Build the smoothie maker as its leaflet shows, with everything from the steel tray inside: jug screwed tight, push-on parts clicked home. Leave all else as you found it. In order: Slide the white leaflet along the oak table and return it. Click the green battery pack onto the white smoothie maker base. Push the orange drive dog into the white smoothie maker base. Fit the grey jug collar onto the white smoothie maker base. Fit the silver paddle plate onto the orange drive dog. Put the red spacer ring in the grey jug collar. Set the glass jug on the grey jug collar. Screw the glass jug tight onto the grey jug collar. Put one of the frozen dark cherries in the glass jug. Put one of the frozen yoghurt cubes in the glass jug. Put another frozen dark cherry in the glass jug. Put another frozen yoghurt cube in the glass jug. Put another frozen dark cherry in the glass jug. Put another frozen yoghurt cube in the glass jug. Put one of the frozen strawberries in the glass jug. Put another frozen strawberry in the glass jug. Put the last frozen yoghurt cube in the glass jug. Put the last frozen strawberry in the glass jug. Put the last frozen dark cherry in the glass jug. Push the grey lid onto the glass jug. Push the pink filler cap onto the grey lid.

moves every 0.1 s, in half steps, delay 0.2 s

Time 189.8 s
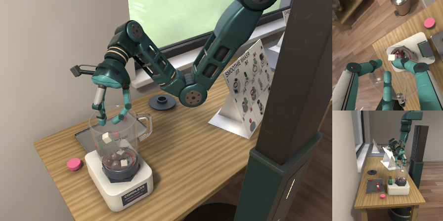C537 R458611390484591461535542584030t500476652i522513652m482510651e519614429

Rm498501500
hold
hold
R500496500
R500484500
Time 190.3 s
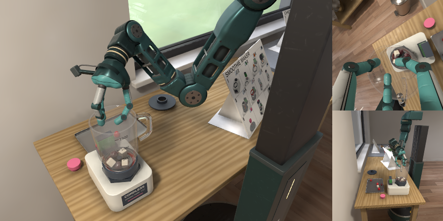C537 R458611390484591461535542584038t500473652i524514652m477513652e519614429

R500468503
R498458516504504498500
R493456538508508493500
R488472574513516487500
R484494606516524482500t500497500i503501500m497502500
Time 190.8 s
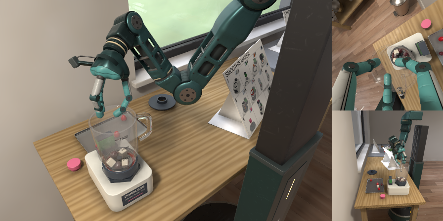C537 R458604392484592463537540584038t500473652i524514652m477513652e515612429

R481526619519528482500t500496500i503502500m496502500
R482552618519530485500
R487574611518528486500
R489586603517526488500
R491592597517524491500
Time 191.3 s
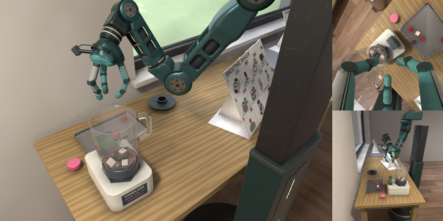C537 R454609420491598480560521577045t500469652i527515652m474515652e509608438

R492598595515524491500
R491600597512524494500
R491598597511524496500
R492598595508522496500
R493598594507522498500
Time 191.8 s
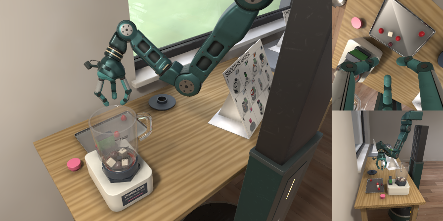C537 R452631443497600491576508565046t500469652i527516652m473515652e519613443

R493598594507524498500
R493598594507524498500
R494592589507522501500
R494582579506520502500
R496560558504514501500
